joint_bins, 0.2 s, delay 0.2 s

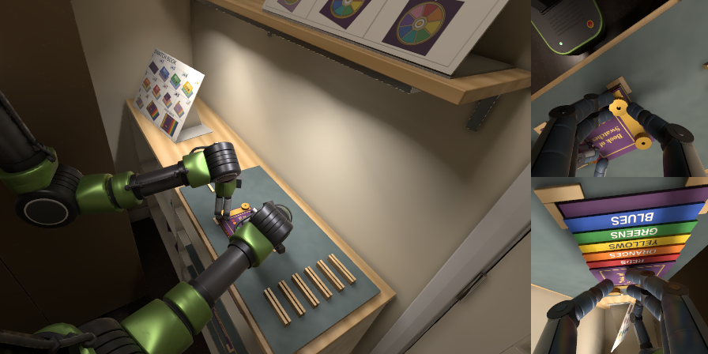R joints -24 12 82 -157 42 27, 561 115 937, -4 67 -74, -100 -6 1, 15, tips 0 -16 145, 12 16 147, -12 16 147. L joints -13 3 103 -37 -89 -115, 503 191 932, -1 -1 -100, 55 84 -1, 15, tips 0 18 145, 12 -15 146, -12 -15 145. Torso joints 735. Camera 263 -350 1527, 44 66 -61, 87 -48 11

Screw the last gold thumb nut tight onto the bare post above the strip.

128 128 128 128 128 128 33 128 128 128 128 128 128 128 128 128 138 124 132 171 146 60 1 128 132 130 128 126 129 128 125 129 128
